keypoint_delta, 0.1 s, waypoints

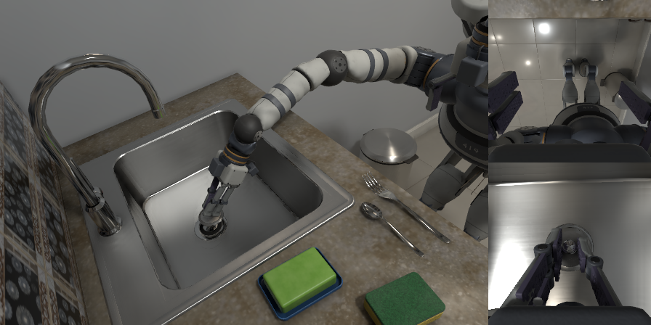R -190 641 543, -55 78 -30, -47 0 88, 19. L 329 401 467, 0 100 0, -51 0 86, 120. Camera 1453, -11 67 73, 99 16 0

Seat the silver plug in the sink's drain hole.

R489519495493502517511502483 L500500500500499500500499501
